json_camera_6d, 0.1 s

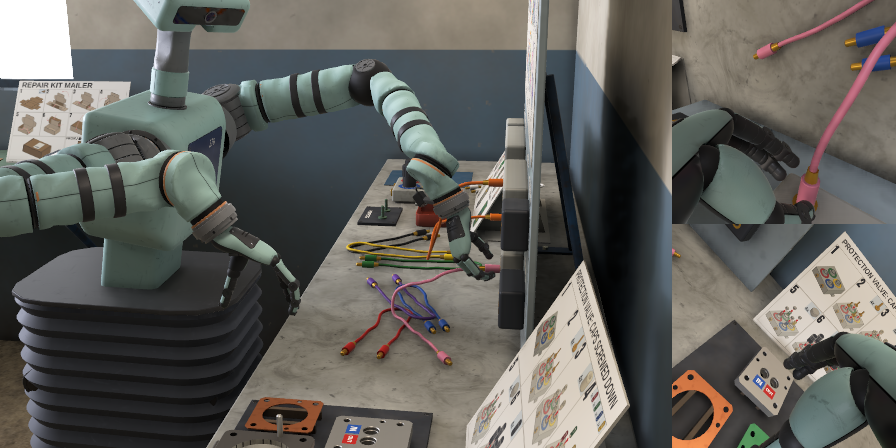R -107 109 1263, 1 96 28, 98 4 -18, 81, tips 13 -10 103, 18 89 104, 3 90 105. L 267 73 1619, 71 53 46, 19 -78 59, 29, tips 11 -18 103, 19 -60 107, 3 -59 106. Base. Camera 659, -2 -96 -28
{"right": {"position": [-0.107, 0.109, 1.263], "rotation": [0.187, -0.277, 0.942, 0.982, 0.039, -0.183], "gripper": 0.081, "thumb": [0.013, -0.010, 0.103], "index": [0.018, 0.089, 0.104], "middle": [0.003, 0.090, 0.105]}, "left": {"position": [0.267, 0.073, 1.619], "rotation": [-0.674, 0.336, 0.658, 0.191, -0.782, 0.594], "gripper": 0.029, "thumb": [0.011, -0.018, 0.103], "index": [0.019, -0.060, 0.107], "middle": [0.003, -0.059, 0.106]}, "base": [0.000, 0.000, 0.000]}

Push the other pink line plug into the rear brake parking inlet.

{"right": {"position": [-0.107, 0.109, 1.263], "rotation": [0.187, -0.277, 0.943, 0.982, 0.038, -0.184], "gripper": 0.081, "thumb": [0.013, -0.010, 0.103], "index": [0.018, 0.089, 0.104], "middle": [0.003, 0.090, 0.105]}, "left": {"position": [0.260, 0.055, 1.617], "rotation": [-0.673, 0.336, 0.658, 0.190, -0.782, 0.594], "gripper": 0.028, "thumb": [0.012, -0.019, 0.103], "index": [0.018, -0.059, 0.106], "middle": [0.002, -0.060, 0.106]}, "base": [0.000, 0.000, 0.000]}
